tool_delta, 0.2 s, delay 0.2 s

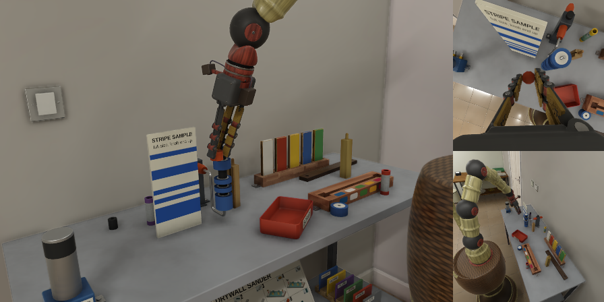R -29 209 834, -28 94 19, 56 0 83, 30. Camera 442, -1 25 97, 100 4 0

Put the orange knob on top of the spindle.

R547560471494500512495
